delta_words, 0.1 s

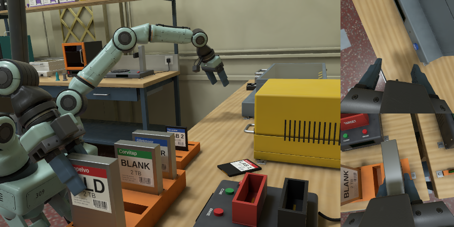R -167 250 502, 53 81 -24, -42 0 -91, 30. L 205 234 1366, 40 88 25, 53 0 -85, 69. Camera 382, -2 26 97, 100 6 0

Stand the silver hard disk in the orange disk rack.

R down 5 tipaway 0 close 10 L right 0
